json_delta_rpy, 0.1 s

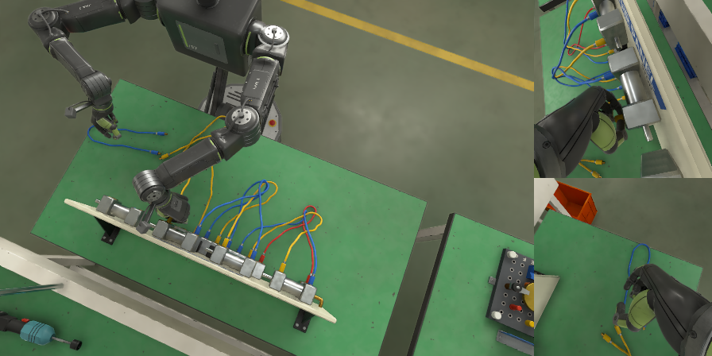R 481 -176 1001, 39 52 -76, 1 -83 -56, 15, tips 17 26 107, 17 68 107, 7 43 74, -10 40 66, -22 39 59. L 652 132 1042, 29 -39 -87, 15 -88 45, 0, tips 12 -37 104, 18 -59 108, 6 -45 63, -11 -43 55, -22 -42 51. Base. Camera 653 462 2110, -22 -9 -97, -39 92 0

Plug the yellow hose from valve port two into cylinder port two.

{"right": {"position": {"x": 1.2, "y": 0.1, "z": -0.5}}, "left": {"position": {"x": -1.7, "y": 0.4, "z": -0.9}, "rotation": {"roll": -0.1, "pitch": -0.2, "yaw": -0.5}}, "base": {"forward": 0.4, "left": 0.0, "turn_left": -0.1}}
